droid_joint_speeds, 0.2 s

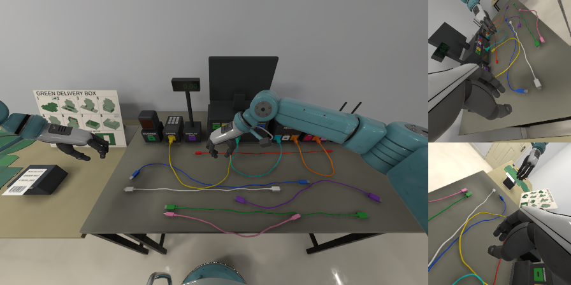R joints 85 31 -81 98 92 -59 -25, 471 -25 128, 4 0 -100, 6 100 0, 22, tips 15 28 125, 21 66 126, 4 66 125. L joints 33 72 -14 99 103 -80 -57, 443 392 153, 9 4 -99, -35 94 0, 28, tips 15 -25 124, 21 -69 126, 4 -68 126. Torso joints 311. Base. Head 0 46. Camera 147 0 518, 70 0 -72, 0 -100 0

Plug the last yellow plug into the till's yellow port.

[-0.02, 0.00, 0.01, -0.08, 0.04, 0.00, -0.09, 0.77, 0.000, 0.000, 0.000, 0.000, 0.000, 0.000, 0.000, 0.000, 0.000, 0.12, -0.09, -0.08, -0.05, -0.08, -0.06, 0.03, 0.71, 0.000, 0.000, 0.000, 0.000, 0.000, 0.000, 0.000, 0.000, 0.000, 0.000, 0.047, -0.030, 0.00, 0.00, 0.00]
